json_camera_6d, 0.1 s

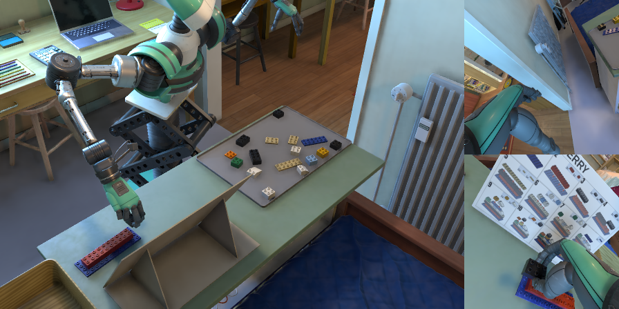R -290 185 1386, -1 77 64, 70 47 -55, 25, tips 14 25 124, 25 65 126, 6 66 125, -10 43 56, -22 42 51. L 234 -539 2065, -1 77 64, -92 -25 29, 96, tips 15 12 123, 21 -106 124, 4 -106 125, -13 -107 122, -28 -104 102. Base. Camera 1115, 1 -77 -64
{"right": {"position": [-0.290, 0.185, 1.386], "rotation": [0.718, -0.443, 0.537, 0.696, 0.466, -0.546], "gripper": 0.025, "thumb": [0.014, 0.025, 0.124], "index": [0.025, 0.065, 0.126], "middle": [0.006, 0.066, 0.125], "ring": [-0.010, 0.043, 0.056], "little": [-0.022, 0.042, 0.051]}, "left": {"position": [0.234, -0.539, 2.065], "rotation": [-0.384, 0.586, -0.713, -0.923, -0.254, 0.288], "gripper": 0.096, "thumb": [0.015, 0.012, 0.123], "index": [0.021, -0.106, 0.124], "middle": [0.004, -0.106, 0.125], "ring": [-0.013, -0.107, 0.122], "little": [-0.028, -0.104, 0.102]}, "base": [0.000, 0.000, 0.000]}

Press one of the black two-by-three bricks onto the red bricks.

{"right": {"position": [-0.312, 0.202, 1.384], "rotation": [0.730, -0.435, 0.528, 0.684, 0.475, -0.554], "gripper": 0.011, "thumb": [0.019, 0.059, 0.111], "index": [0.021, 0.045, 0.119], "middle": [0.005, 0.052, 0.118], "ring": [-0.010, 0.043, 0.055], "little": [-0.021, 0.042, 0.051]}, "left": {"position": [0.234, -0.539, 2.065], "rotation": [-0.384, 0.586, -0.713, -0.923, -0.254, 0.288], "gripper": 0.096, "thumb": [0.015, 0.012, 0.123], "index": [0.021, -0.106, 0.124], "middle": [0.004, -0.106, 0.125], "ring": [-0.013, -0.107, 0.122], "little": [-0.028, -0.104, 0.102]}, "base": [0.000, 0.000, 0.000]}
